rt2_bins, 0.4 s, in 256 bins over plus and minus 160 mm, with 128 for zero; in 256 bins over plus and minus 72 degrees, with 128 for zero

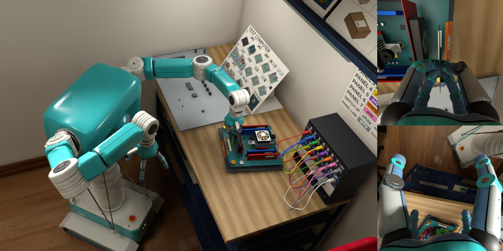R 367 -177 241, 0 -1 -100, -24 97 -1, 126, tips 0 -73 123, 72 0 123, 0 72 123, -72 0 123. L 579 222 116, -1 0 -100, -26 -96 0, 0, tips 0 6 123, 7 0 122, 0 -7 122, -6 0 123. Base. Camera 781 -870 1326, -24 63 -73, 91 41 5

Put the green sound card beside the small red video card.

0 128 128 128 128 128 128 0 128 128 128 128 128 128 128 128 128 128 128 128 132 122 123 129 127 128 255 128 128 128 128 128 128 128 128 128 127 128 128 128 128 128
